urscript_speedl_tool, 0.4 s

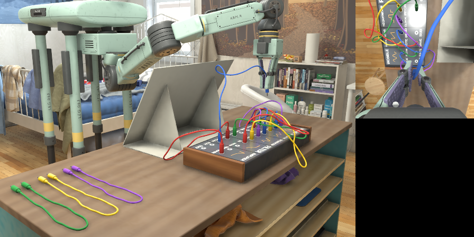R 299 176 1186, -2 100 -7, -75 3 66, 11. Base. Camera 368, 0 24 97, 100 0 0

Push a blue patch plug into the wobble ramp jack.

speedl(in_tool([-0.022, 0.008, 0.116, -0.06, 0.24, -0.01]), a=5)
rq_move(243)
set_base([0.000, 0.000, 0.000])
